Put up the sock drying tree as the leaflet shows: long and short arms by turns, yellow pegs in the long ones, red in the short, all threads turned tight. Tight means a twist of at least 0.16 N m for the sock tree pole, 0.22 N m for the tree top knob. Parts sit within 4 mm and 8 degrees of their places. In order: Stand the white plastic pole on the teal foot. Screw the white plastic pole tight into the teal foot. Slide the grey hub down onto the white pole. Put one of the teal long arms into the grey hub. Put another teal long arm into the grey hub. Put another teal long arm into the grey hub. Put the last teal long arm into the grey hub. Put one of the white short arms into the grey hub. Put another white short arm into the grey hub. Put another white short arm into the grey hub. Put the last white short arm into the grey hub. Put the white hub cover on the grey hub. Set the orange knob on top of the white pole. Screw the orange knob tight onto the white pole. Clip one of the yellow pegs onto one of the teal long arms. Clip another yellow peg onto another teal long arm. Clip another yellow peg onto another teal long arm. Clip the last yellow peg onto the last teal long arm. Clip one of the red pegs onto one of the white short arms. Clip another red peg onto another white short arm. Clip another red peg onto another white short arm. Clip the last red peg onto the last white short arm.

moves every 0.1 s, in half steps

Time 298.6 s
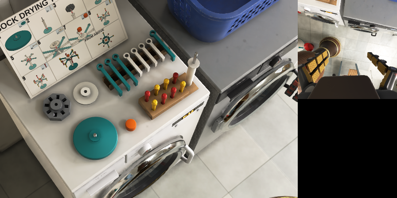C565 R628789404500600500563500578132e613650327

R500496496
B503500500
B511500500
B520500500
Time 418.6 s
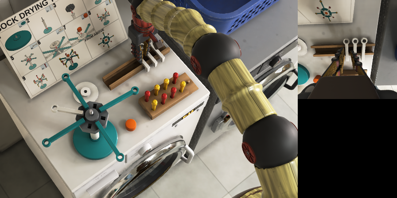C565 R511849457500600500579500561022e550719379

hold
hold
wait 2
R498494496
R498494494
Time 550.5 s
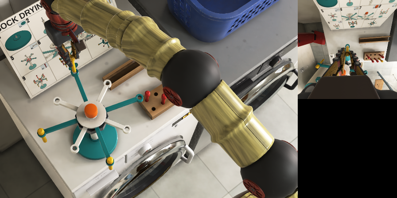C565 R458787418500600500581500558016e531685348

R506496500
hold
hold
hold
R502498500
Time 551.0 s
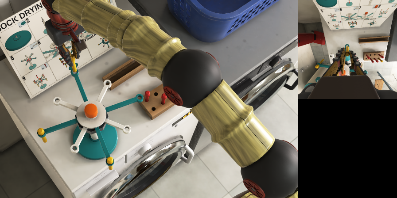C565 R459787419500600500581500558016e531685348

R500502500
R500504498
R502506498
R502506498
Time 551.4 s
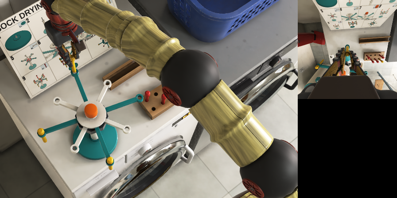C565 R458789419500600500581500558016e531686349

R504506498
R502504498
R502504498
R502506498
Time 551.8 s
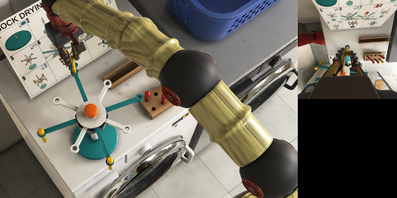C565 R458790419500600500581500558016e530687349

hold
hold
hold
hold
hold
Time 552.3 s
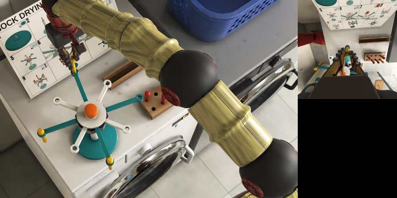C565 R458791419500600500581500558016e530687349

R504520498
R504546498
R504568498
R502566500
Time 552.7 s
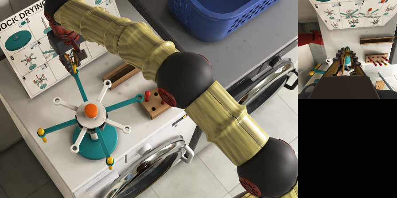C565 R458802419500600500581500558016e529691350

R502550498
R502528498502500502512
R504508496
Re494530506
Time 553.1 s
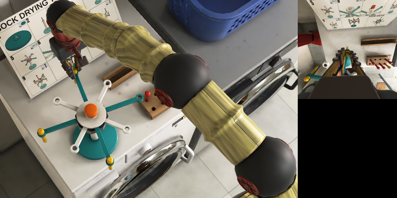C565 R459808419500600500581500558019e528694351

R502498498
hold
hold
hold
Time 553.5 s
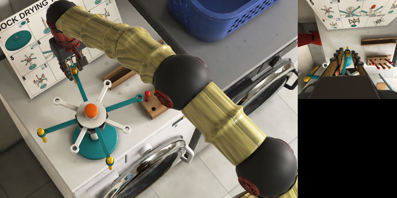C565 R458808419500600500581500558029e528695351

hold
hold
R504496498
hold
R504496498
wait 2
R504476498
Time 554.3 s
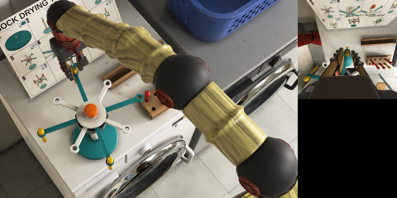C565 R459808419500600500581500558029e528695351

R508456499
R528444502500500500500
R558454502
R594468507
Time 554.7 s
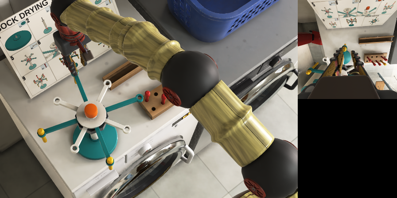C565 R464799419500600500581500559029e533687349

R620482509
R632498509
R634510510
R630524509
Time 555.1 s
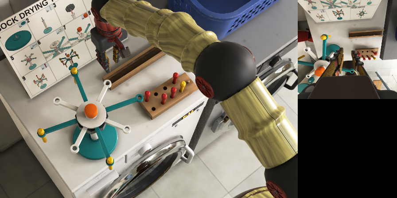C565 R490799421499600500581501558029e547677349

R626536507
R622548507
R620554507
R616562506
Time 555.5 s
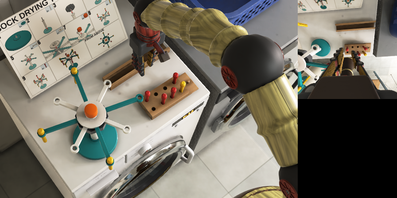C565 R515809424499600500581501558029e558675351

R612568504
R608576504
R600574503
R582566502
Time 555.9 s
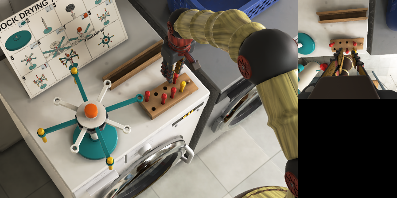C565 R538824425499600500581501558029e566680357

R560552502
R534536498
R516522497
R506508498
